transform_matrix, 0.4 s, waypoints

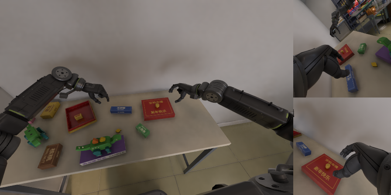R 513 -251 187, 21 42 -88, 95 12 29, 53, tips 12 6 105, 20 72 106, 6 72 105, -8 34 55, -18 33 50. L 562 118 181, -7 -24 -97, 8 97 -24, 20, tips 13 -17 104, 13 -62 105, 5 -37 62, -8 -34 56, -18 -33 50. Base. Camera 134 -19 585, 70 -15 -70, -21 -98 0
right matrix: -0.223 0.951 0.213 0.513 0.899 0.116 0.422 -0.251 0.376 0.285 -0.881 0.187; gripper: 0.053; thumb: 0.012 0.006 0.105; index: 0.020 0.072 0.106; middle: 0.006 0.072 0.105; ring: -0.008 0.034 0.055; little: -0.018 0.033 0.050
left matrix: -0.994 0.084 -0.068 0.562 0.098 0.967 -0.237 0.118 0.046 -0.242 -0.969 0.181; gripper: 0.020; thumb: 0.013 -0.017 0.104; index: 0.013 -0.062 0.105; middle: 0.005 -0.037 0.062; ring: -0.008 -0.034 0.056; little: -0.018 -0.033 0.050
base: 0.000 0.000 0.000

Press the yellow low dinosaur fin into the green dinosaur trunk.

right matrix: -0.233 0.948 0.215 0.513 0.900 0.127 0.416 -0.252 0.367 0.290 -0.884 0.188; ring: -0.009 0.034 0.054; little: -0.018 0.033 0.049
left matrix: -0.793 0.605 0.076 0.518 0.584 0.789 -0.190 0.095 -0.174 -0.106 -0.979 0.108; gripper: 0.021; index: 0.013 -0.063 0.105; little: -0.018 -0.032 0.051
